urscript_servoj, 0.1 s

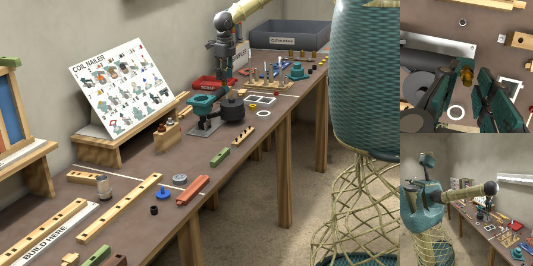R joints 150 69 15 116 95 65 59, 611 -507 178, 7 -3 -100, -42 -91 0, 29. Torso joints 654. Base. Camera 275 1486 845, 21 -88 -42, -98 -19 -9
servoj([2.6148, 1.2084, 0.2552, 2.0240, 1.6628, 1.1273, 1.0268])
rq_move(190)
set_torso([0.654])
set_base([0.000, 0.000, 0.0000])

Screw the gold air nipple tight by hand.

servoj([2.5979, 1.2214, 0.2772, 1.9989, 1.6988, 1.1426, 0.5842])
set_base([0.000, 0.000, -0.0001])
